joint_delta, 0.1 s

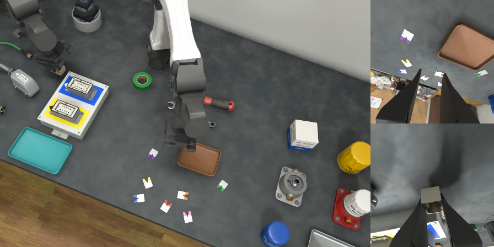R joints 58 14 110 38 78 -28, 238 13 31, -1 37 -93, -100 3 3, 26. L joints -33 7 102 50 82 -17, 359 480 99, 37 7 -93, -25 97 -3, 35. Camera 770 551 998, -46 -7 -88, -35 93 11

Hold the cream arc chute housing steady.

R518495416576524560490
